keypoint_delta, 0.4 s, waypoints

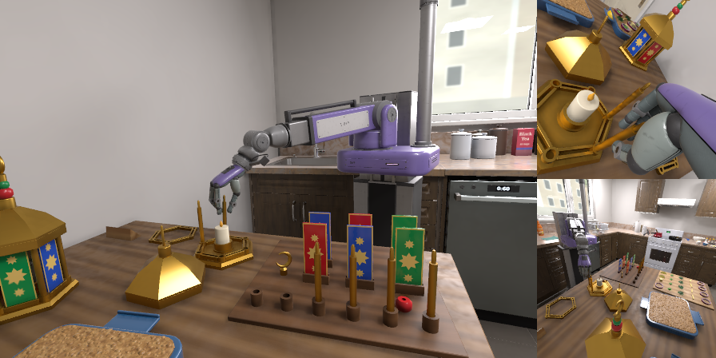R -144 241 831, -6 100 -2, -88 -7 -47, 14, tips 15 35 122, 20 68 123, 4 59 122, -12 59 120, -28 61 108. Base. Camera 1200, -1 19 98, 100 6 0

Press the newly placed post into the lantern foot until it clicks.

R500500500508500504492499496t500495500i501500500m500508501r500507500l501505500 B500500500
